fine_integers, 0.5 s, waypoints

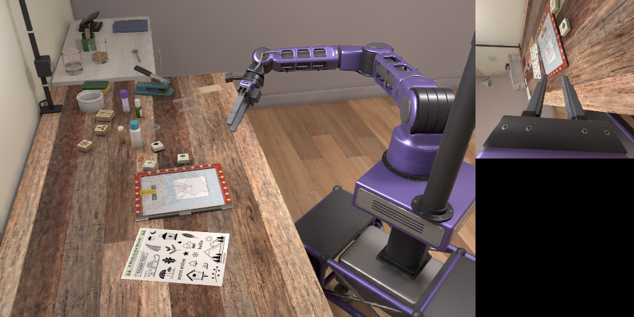R 511 166 103, -23 83 -51, 14 -49 -86, 30. Camera -277 990 795, 55 -60 -58, -73 -68 0
51143,16582,10288,-20947,-2874,1643,2992

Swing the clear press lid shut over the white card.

done
